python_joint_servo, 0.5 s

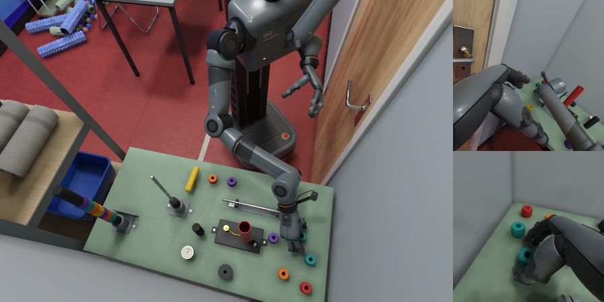R joints 31 34 -27 77 11 -58 91, 738 -303 28, 36 31 -88, 65 -76 0, 61, tips 17 8 124, 27 86 125, 6 86 124, -13 40 67. L joints 151 35 -113 144 -146 58 33, 381 -99 265, 24 -83 -50, -97 -26 -3, 96, tips 17 13 122, 29 -106 123, 6 -107 125, -18 -107 121. Torso joints 581. Base. Camera 787 -549 1051, -43 16 -89, 49 87 -8
right.servo_j([0.537, 0.593, -0.474, 1.337, 0.190, -1.018, 1.588])
right.gripper.move(0.061)
right.move_thumb(0.017, 0.008, 0.124)
right.move_index(0.027, 0.086, 0.125)
right.move_middle(0.006, 0.086, 0.124)
right.move_ring(-0.013, 0.040, 0.067)
left.servo_j([2.632, 0.616, -1.964, 2.509, -2.547, 1.021, 0.571])
left.gripper.move(0.096)
left.move_thumb(0.017, 0.013, 0.122)
left.move_index(0.029, -0.106, 0.123)
left.move_middle(0.006, -0.107, 0.125)
left.move_ring(-0.018, -0.107, 0.121)
torso.move(0.581)
base.move(0.000, 0.000, 0.000)

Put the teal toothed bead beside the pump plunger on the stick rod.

right.servo_j([0.536, 0.593, -0.473, 1.337, 0.190, -1.017, 1.588])
right.gripper.move(0.053)
right.move_thumb(0.017, 0.011, 0.124)
right.move_index(0.027, 0.080, 0.125)
right.move_middle(0.006, 0.080, 0.124)
right.move_ring(-0.013, 0.040, 0.068)
base.move(0.000, 0.000, 0.001)
